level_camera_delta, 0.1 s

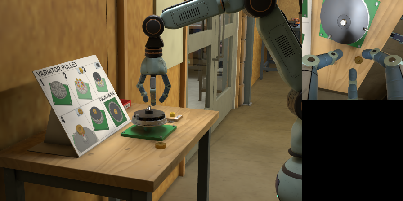R 9 344 1452, 0 100 0, 84 0 -54, 44, tips 0 -30 147, 25 15 146, -26 15 146. Base. Camera 486, 0 23 97, 100 0 0

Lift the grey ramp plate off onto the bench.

R487508550501510500501t500500500i500500500m501500500
